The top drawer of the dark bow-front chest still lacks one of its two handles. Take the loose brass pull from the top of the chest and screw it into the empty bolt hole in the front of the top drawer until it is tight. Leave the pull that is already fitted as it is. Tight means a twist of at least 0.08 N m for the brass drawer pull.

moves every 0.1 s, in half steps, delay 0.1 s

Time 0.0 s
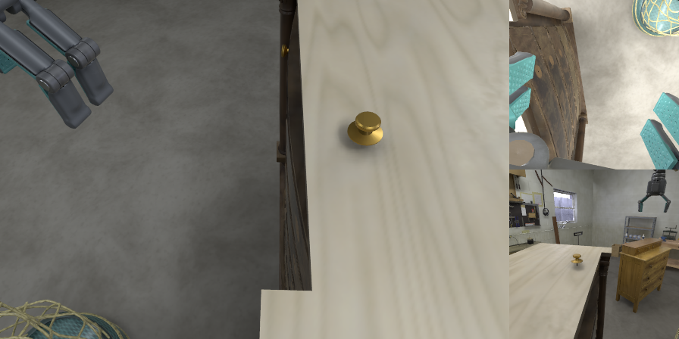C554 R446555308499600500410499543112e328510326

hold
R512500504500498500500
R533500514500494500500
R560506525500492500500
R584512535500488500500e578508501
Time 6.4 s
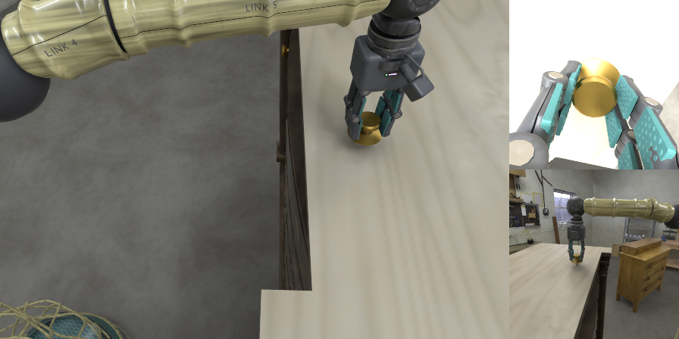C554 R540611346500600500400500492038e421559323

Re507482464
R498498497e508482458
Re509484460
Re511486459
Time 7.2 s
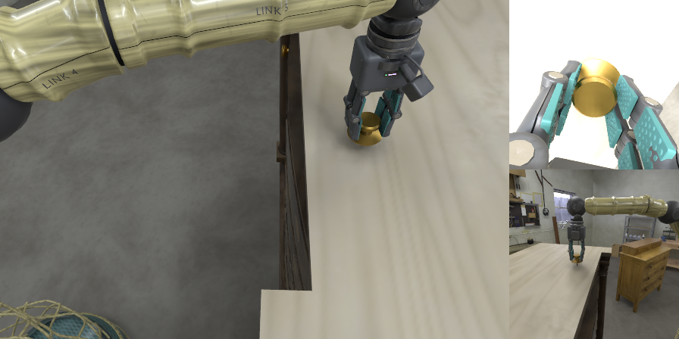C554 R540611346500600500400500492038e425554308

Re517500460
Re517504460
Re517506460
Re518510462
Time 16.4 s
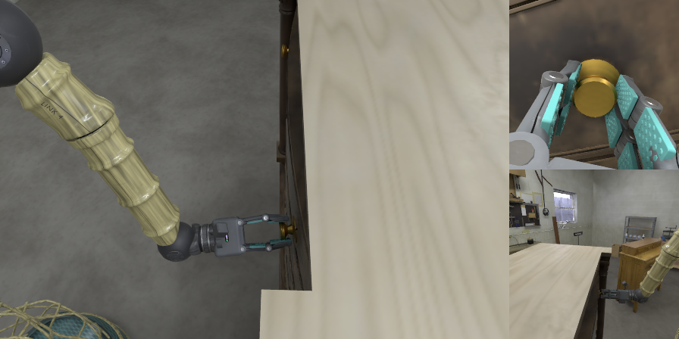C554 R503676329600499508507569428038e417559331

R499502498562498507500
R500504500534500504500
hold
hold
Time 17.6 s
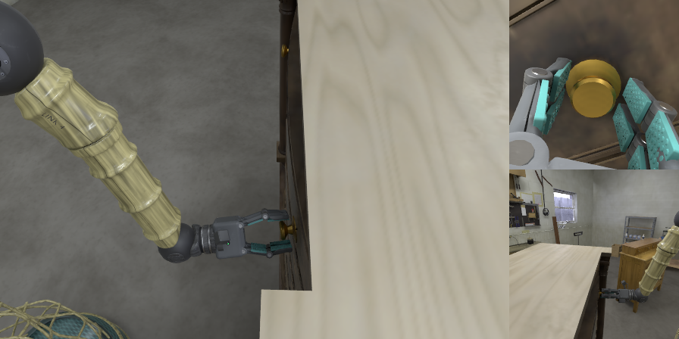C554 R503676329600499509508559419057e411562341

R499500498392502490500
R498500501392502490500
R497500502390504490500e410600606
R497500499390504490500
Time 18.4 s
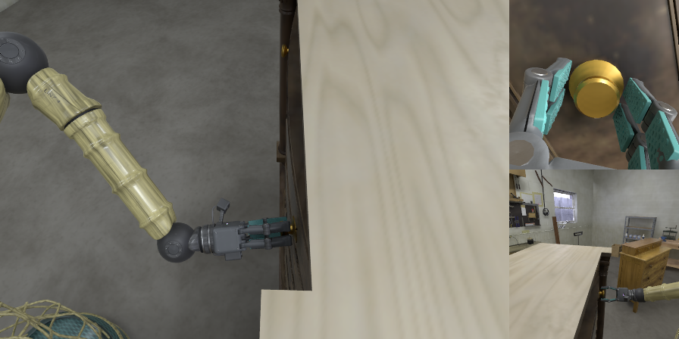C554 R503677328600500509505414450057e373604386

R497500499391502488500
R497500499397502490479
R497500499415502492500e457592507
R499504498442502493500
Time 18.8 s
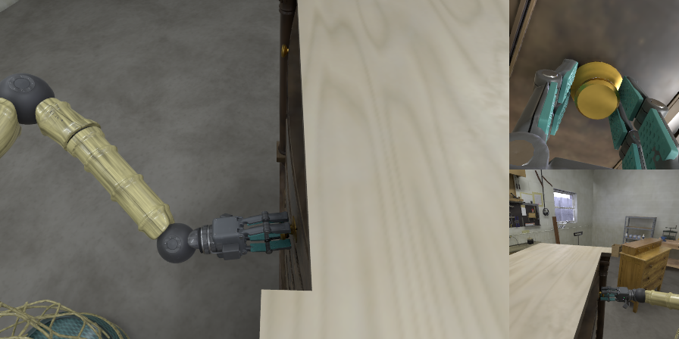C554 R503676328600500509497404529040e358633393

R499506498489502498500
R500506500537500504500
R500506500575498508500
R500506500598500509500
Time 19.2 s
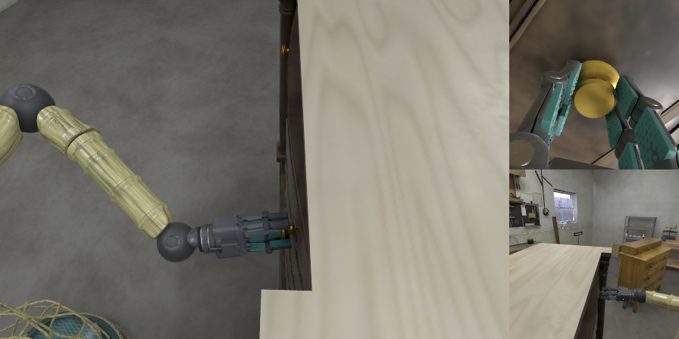C554 R503676328600499509496406533038e360629393

R500504500608500510500
R500504500609498512500
R500504500609498512500
R500504500609498512500
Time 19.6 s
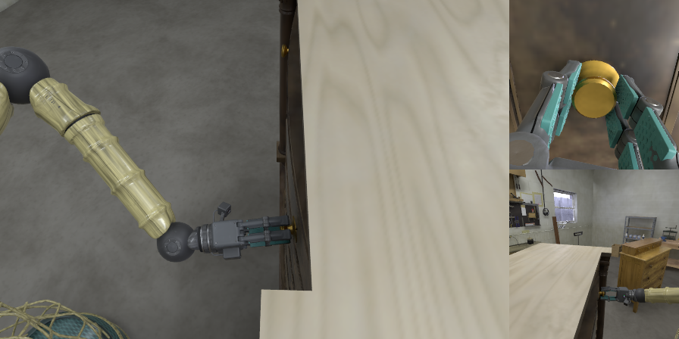C554 R503676328600499509503411455038e375600385

R500504500610498510500
R500504500610500510500
R501504502609500512500e594390392
R501502502609498512500
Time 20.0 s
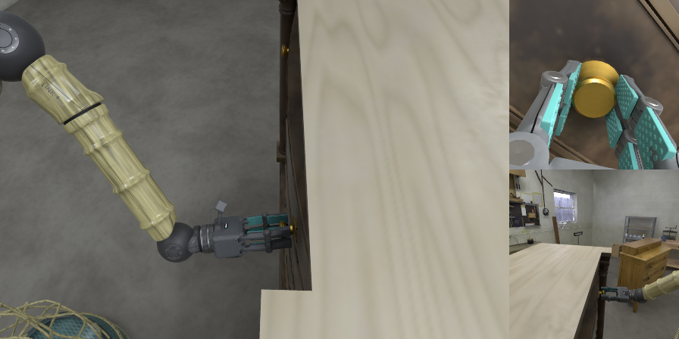C554 R503676328600498508507472404038e394575366

R503502501610498510500
R503502501610498510500e593432358
R501502502610498510500
R503502501606498511519e585460347
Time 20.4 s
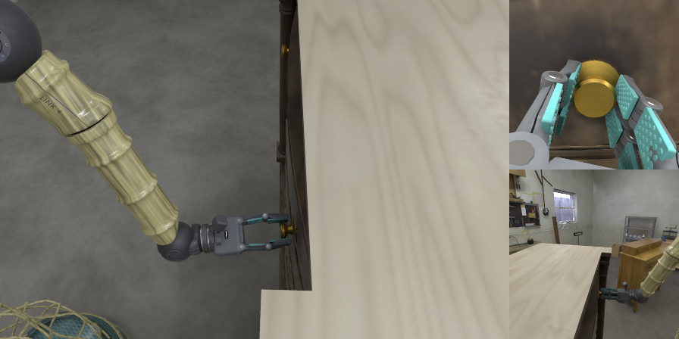C554 R503676329600499508508552415038e414560336

R501502502588498509500
R501500502559500506500
R499498503510500501500
R497496502463500496500
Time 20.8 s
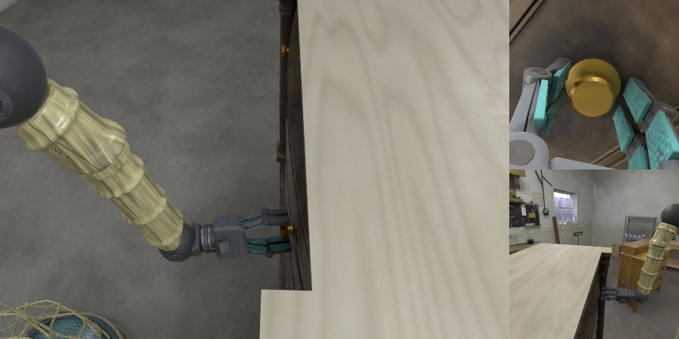C554 R503676329600500508504589454057e423558318

R495498503426500494500e446514603
R495498503402500493500
R497498499393502492500
R498500501392502490500e411562641
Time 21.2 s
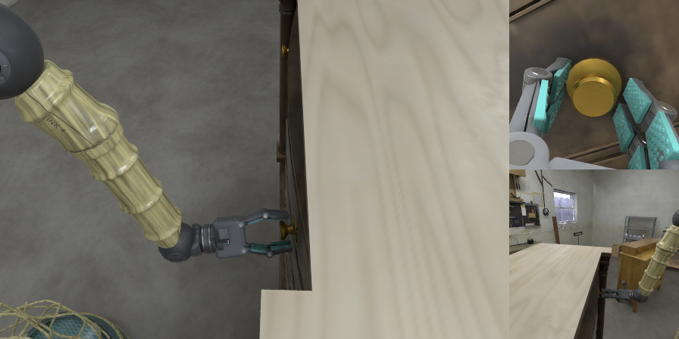C554 R503676329600500509508556417057e413561338

R498502501392502490500
R498500501390502490500
R497498499390504490500e407602610
R497500499392504490500
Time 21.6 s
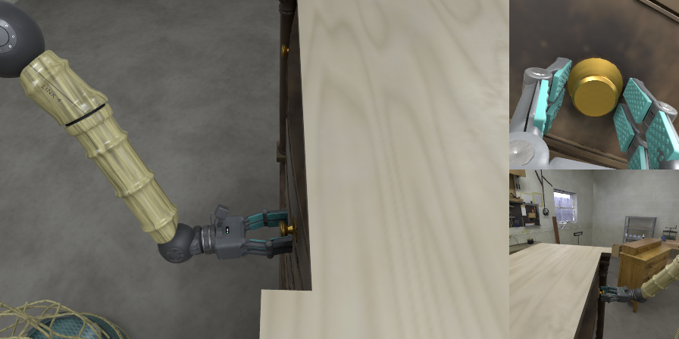C554 R503676328600500510509476403057e393578368

R497500499392502490500
R497500499392502490500
R499500498391504488500
R497500499391502488492
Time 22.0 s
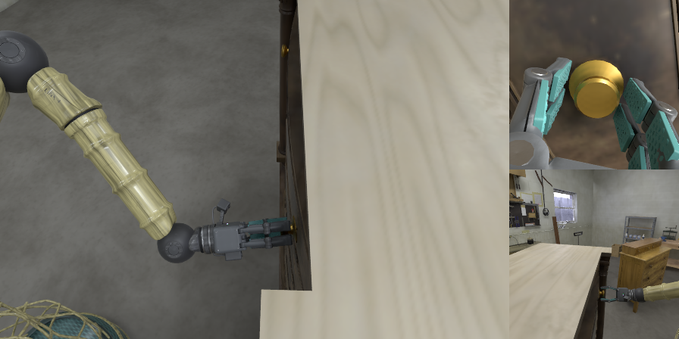C554 R503677328600500509503407462057e370610389

R497500499391502488500
R499500498395502491478e440624518
R499500498415502492500e465570509
R499504498443502495500e482538502
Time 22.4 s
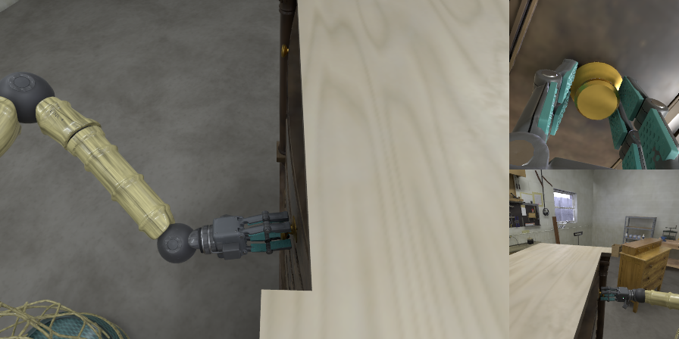C554 R503676328600500509497406533040e359631393

R499506498492502498500
R499506498537500502500
R499504498574500506500
R501504497599500511500e565368476
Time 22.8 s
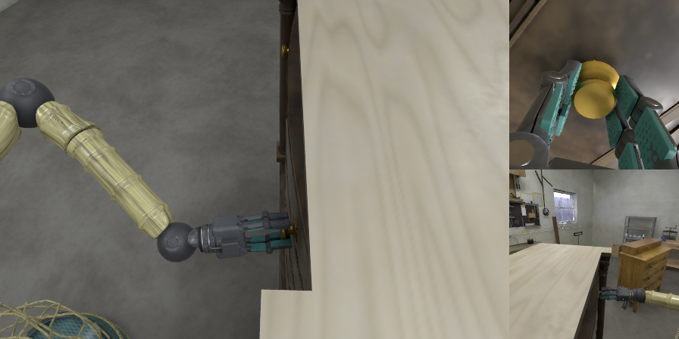C554 R503676328600499509495407537038e361626393

R501504497609498512500
R502504499610498510500
R502504499606500511500e570388451
R502504499600500510500
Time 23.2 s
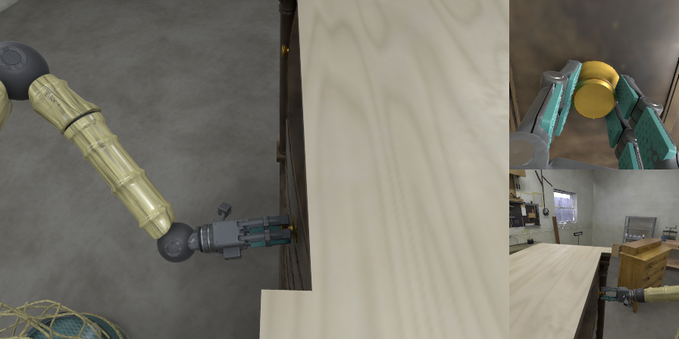C554 R503676328600498509502409458038e376598384

R500504500600498510500
R502504499606498511500
R502504499612498512500
R502504499612498512500e597402375
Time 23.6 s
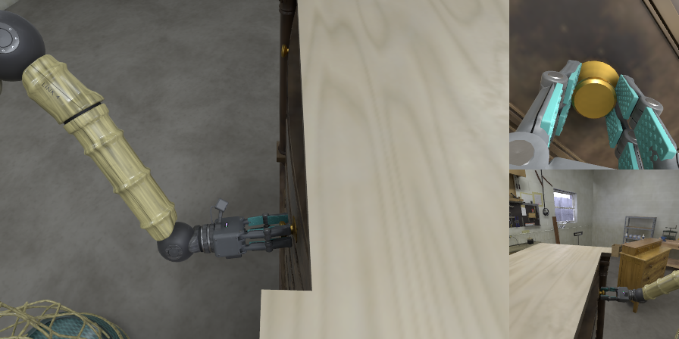C554 R503676328600499509507465407038e394576366

R503504501612498512500
R503504501612500512500
R503502501612500509500e594446348
R501502502610500510500
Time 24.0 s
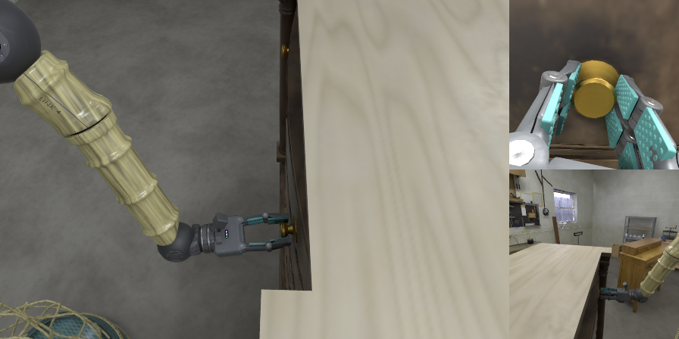C554 R503676329600499509508546412038e414560336

R503502501595498509500
R501502502572498507500e557492387
R501500502544500504500
R501500502519500504500
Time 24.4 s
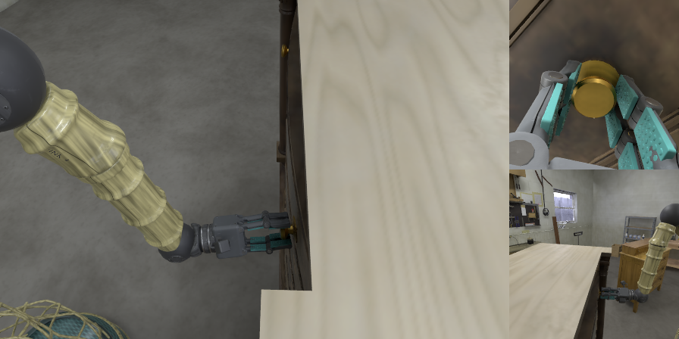C554 R503676329600499509505587452038e425558315

hold
hold
R501500502506500501519
hold
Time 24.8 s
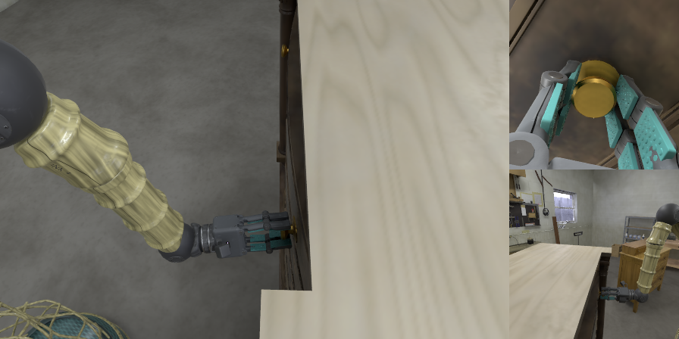C554 R503676329600499509504591459038e426557311

R501500502483502499500
R498498501455502497500
R497498502425500492500
R495498503402500491500e427524640
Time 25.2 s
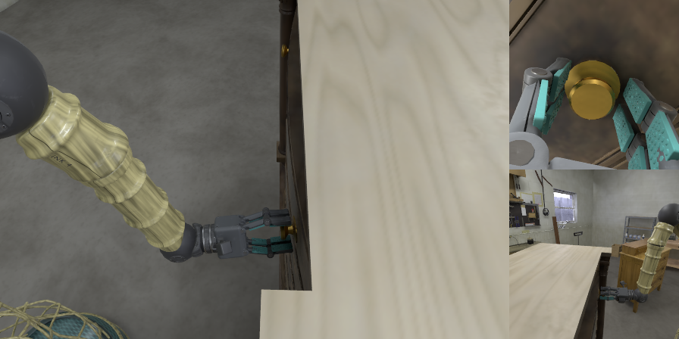C554 R504676328600499509506580440057e420558326

R495498503393502492500
R497500499392504490500
R498502501392502490500e411568637
R498502501391502491500
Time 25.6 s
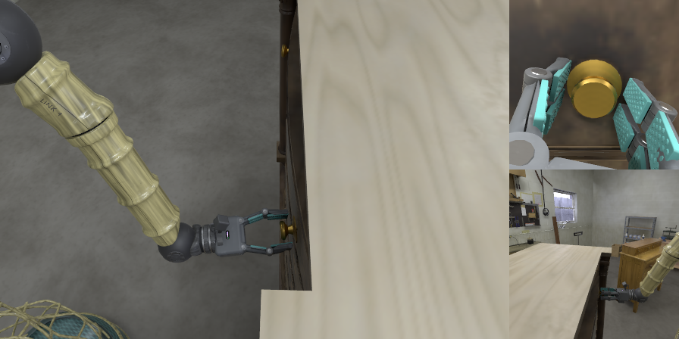C554 R503676328600499509509521403057e405566350

R497500499392504490500
R497500499392504490500e409604602
R497500499392502490500
R496500498391502488500
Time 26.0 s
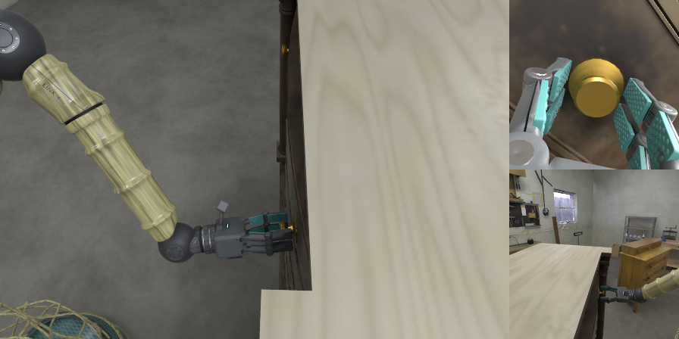C554 R503677328600500509507433426057e381592380

R497500499391502488500
R497500499392504490492
R499500498391504488500
R499500498394502489476
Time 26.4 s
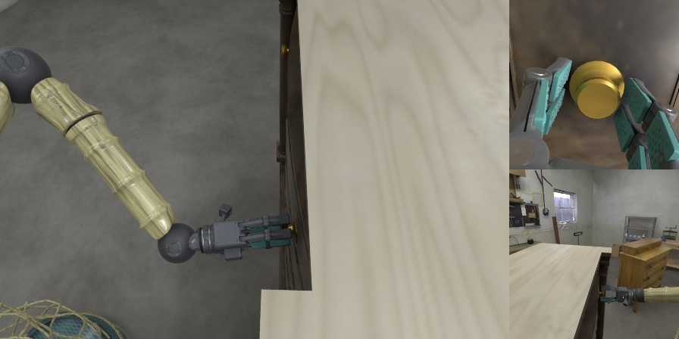C554 R503677328600500509501401489057e368614390

R497502499415502492500
R498506497443502495500e479546504
R498506497490502499500e517466496
R498506497537500504500
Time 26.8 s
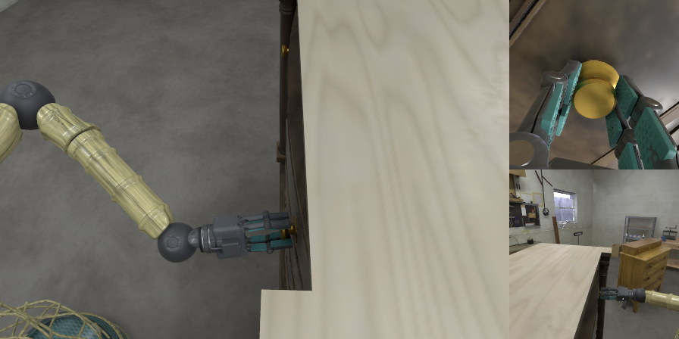C554 R503676328600499509495414551038e359631393

R499506498575500508500
R499506498598500509500
R499506498600498510500
R499506498598498509500e568392457
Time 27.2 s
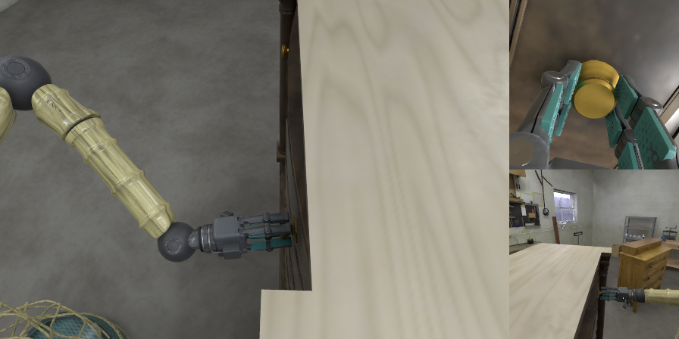C554 R503676328600499509499400496038e371607388

R499506498600500510500e566400451
R500506500606498511500
R500504500609498512500
R500504500609498512500
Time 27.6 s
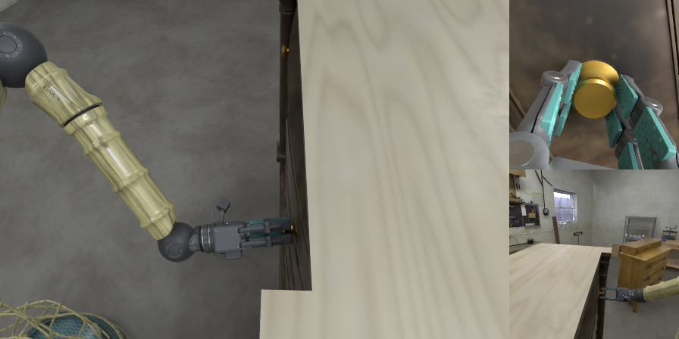C554 R503676328600498509504424435038e382590379

R500504500609498512500
R500504500612498512500e596408373
R500502500612498512500
R500502500609498512500e594436353
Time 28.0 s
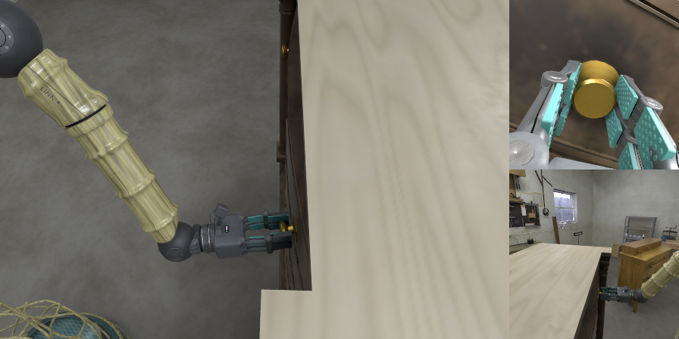C554 R503676329600499508508508401038e406565349

R500502500610498510500
R500502500610498510519
R501500502593498510500e570484357
R501500502569498507500e545494405
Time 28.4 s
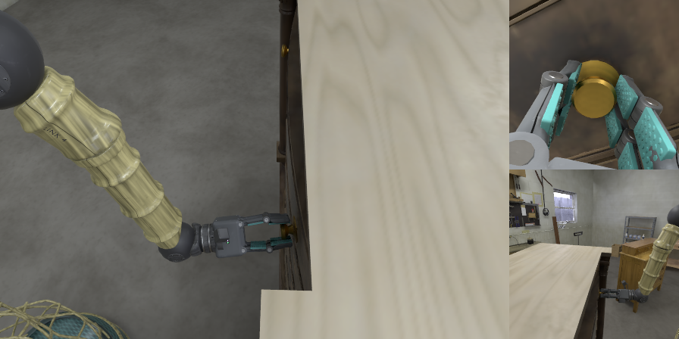C554 R503676329600499508506577437046e424557317

R498498501528500503500e498500501
R497496502482500498500
R494496506443500495500
R493496504415502492500
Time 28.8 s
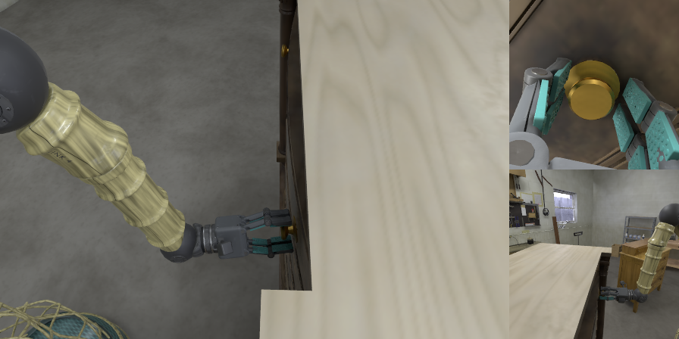C554 R504676328600500509505585447057e422557320

R494498502398502491500
R498502501392502490500
R502504499391502491500e411570637
R500502500391502491500
